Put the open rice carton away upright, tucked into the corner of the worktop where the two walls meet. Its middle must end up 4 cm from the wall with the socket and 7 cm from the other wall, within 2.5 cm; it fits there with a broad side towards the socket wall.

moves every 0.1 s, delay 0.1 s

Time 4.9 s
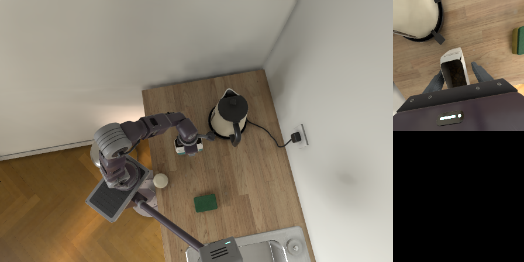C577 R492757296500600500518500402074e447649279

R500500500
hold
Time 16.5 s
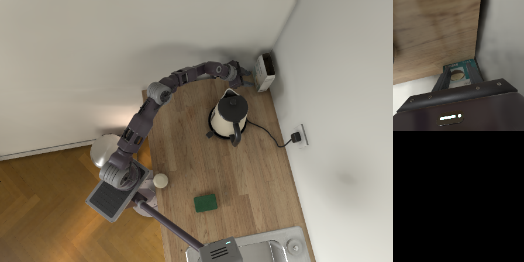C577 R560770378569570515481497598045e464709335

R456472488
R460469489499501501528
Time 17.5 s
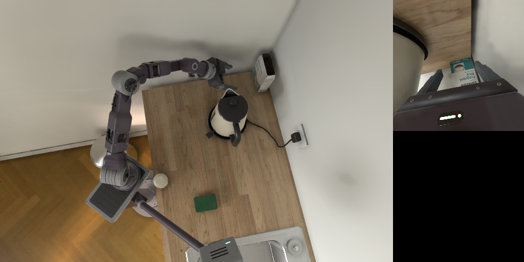C577 R538755372569571515481497598094e440686335

hold
hold
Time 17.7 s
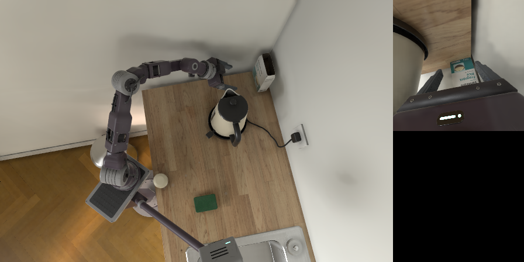C577 R538755372569571515482497598094e440686335

hold
hold
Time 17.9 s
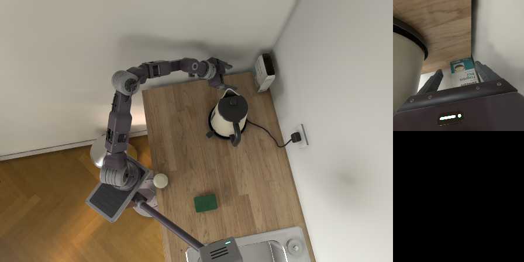C577 R538755372569571515482497598094e440686335

hold
hold
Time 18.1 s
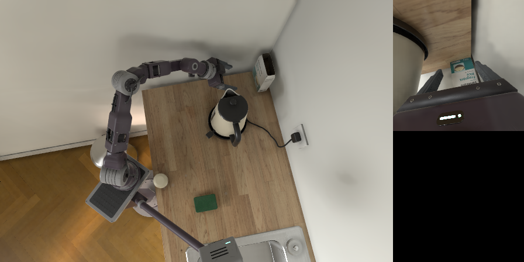C577 R538755372569571515482497598094e440686335

done
